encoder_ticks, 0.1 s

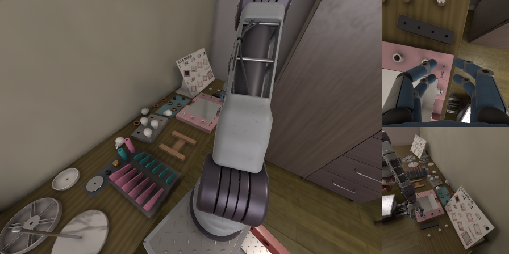R joints 60 43 93 -3 28 98, 643 -591 75, 11 -25 -96, -91 -41 0, 32, tips 18 -24 147, 18 24 147, -18 24 147, -18 -29 149. Torso joints 318. Base. Camera 296 133 571, 49 -50 -72, -71 -70 0
2732,2542,3101,2016,2371,3163,32,18,-24,147,18,24,147,-18,24,147,-18,-29,149,318,0,0,2048

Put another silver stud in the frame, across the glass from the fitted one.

2739,2609,2970,2040,2409,3109,32,18,-24,147,18,24,147,-18,24,147,-18,-24,147,318,0,0,2048
